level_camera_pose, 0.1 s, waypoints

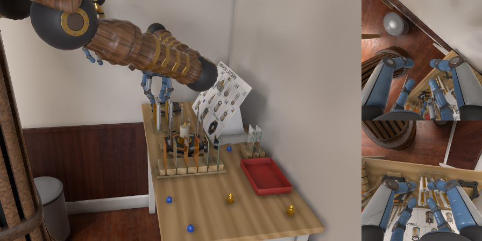R -94 517 1292, 0 100 -2, 48 2 88, 49, tips 0 -34 179, 34 0 179, 0 34 179, -34 0 179. L -369 394 1459, 1 100 0, -4 0 100, 66, tips 0 43 179, 42 0 179, 0 -42 179, -42 0 179. Camera 694, 1 44 90, 100 -3 0
R477629573500600498548502588049t500500500i500500500m500500500r500500500 L408599615501600500496500600066t500500500i500500500m500500500r500500500

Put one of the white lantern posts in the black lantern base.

R475632575500600500557500582049t500499500i501500500m500501500r499500499 L408598615501600500496500600067
